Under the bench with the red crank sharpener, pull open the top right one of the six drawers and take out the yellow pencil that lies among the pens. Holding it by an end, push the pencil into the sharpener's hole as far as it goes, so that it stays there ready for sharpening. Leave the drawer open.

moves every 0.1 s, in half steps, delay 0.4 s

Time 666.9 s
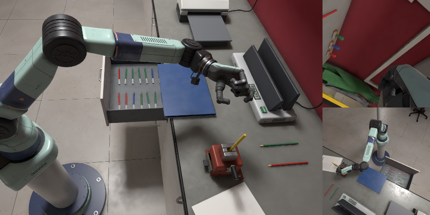C554 R561625347510503401599492510025t517519607i516574608m506544574r490540566l479539559e441594368

done
